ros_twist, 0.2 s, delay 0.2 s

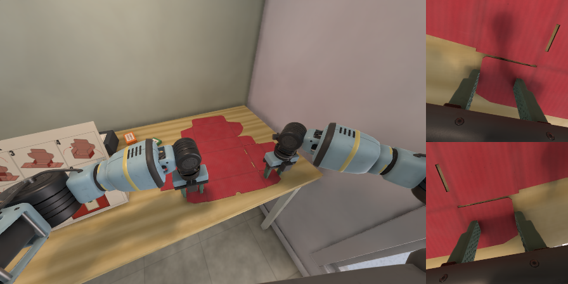R 515 -292 16, 1 1 -100, 15 -99 -1, 52. L 467 41 17, -1 2 -100, 16 -99 -2, 52. Base. Camera 195 -8 518, 73 -7 -68, -10 -100 0

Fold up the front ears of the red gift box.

right_twist: {linear: {x: -0.004, y: 0.017, z: 0.043}, angular: {x: -0.37, y: -0.05, z: 0.02}}
right_gripper: {position: 0.050}
left_twist: {linear: {x: 0.006, y: -0.017, z: 0.042}, angular: {x: 0.34, y: 0.05, z: 0.02}}
left_gripper: {position: 0.050}
cmd_vel: {linear: {x: 0.000, y: 0.000}, angular: {z: 0.00}}
